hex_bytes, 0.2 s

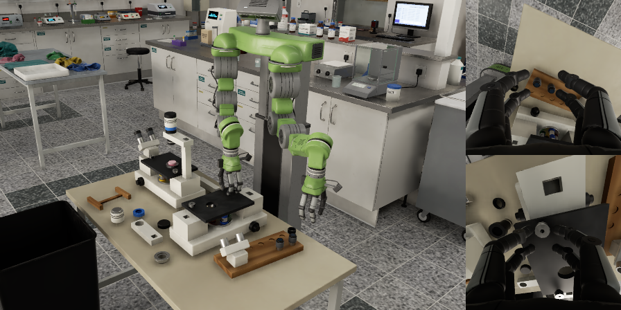R 2 819 1584, 0 100 1, 45 1 -89, 30, tips 18 -23 146, 18 23 146, -18 23 146, -18 -23 147. L 286 790 1348, -1 100 0, -53 0 -85, 45, tips 19 31 146, 18 -30 147, -18 -31 146, -18 30 147. Base. Camera 976, 1 39 92, 100 -2 0

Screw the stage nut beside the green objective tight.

81C8668018057FF261C24800800800800800800800800800800800800800800800800800800A4D800800800800800800800800800800800800800800800
